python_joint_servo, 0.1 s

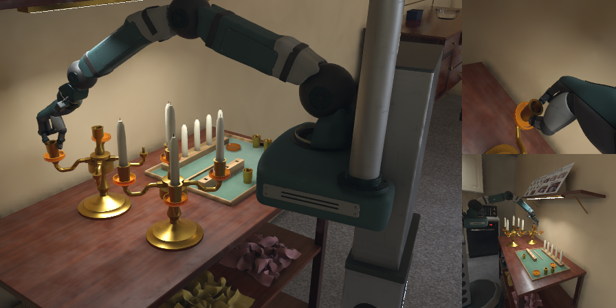R joints -1 62 63 19 1, 803 31 969, 0 1 -100, 100 1 0, 10, tips 13 31 123, 15 66 125, 7 45 62. Torso joints 735. Base. Camera -178 981 1503, 38 -83 -40, -90 -43 2
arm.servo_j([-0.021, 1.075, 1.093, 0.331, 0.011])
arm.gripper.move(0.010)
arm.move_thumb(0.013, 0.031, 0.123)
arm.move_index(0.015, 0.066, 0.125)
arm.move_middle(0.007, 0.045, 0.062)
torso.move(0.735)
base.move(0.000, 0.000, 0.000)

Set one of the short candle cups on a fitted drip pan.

arm.gripper.move(0.000)
arm.move_thumb(0.013, 0.030, 0.123)
arm.move_index(0.015, 0.067, 0.125)
